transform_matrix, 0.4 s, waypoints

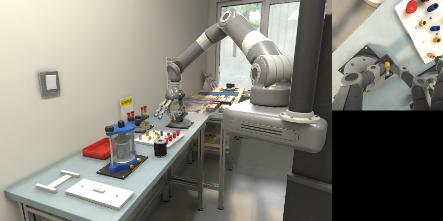R 651 -167 943, 2 3 -100, 37 93 4, 10, tips 0 -18 176, 30 111 167, 0 15 178, -30 111 168. Base. Camera -173 772 1257, 67 -71 -22, -73 -69 -3
matrix: -0.928 0.373 0.015 0.651 0.374 0.927 0.032 -0.167 -0.002 0.035 -0.999 0.943; gripper: 0.010; thumb: 0.000 -0.018 0.176; index: 0.030 0.111 0.167; middle: 0.000 0.015 0.178; ring: -0.030 0.111 0.168
base: 0.000 0.000 0.000

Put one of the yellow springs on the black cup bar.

matrix: -0.928 0.373 0.016 0.651 0.374 0.927 0.032 -0.166 -0.003 0.035 -0.999 0.943; gripper: 0.016; thumb: 0.000 -0.021 0.176; middle: 0.000 0.019 0.179; ring: -0.030 0.110 0.168
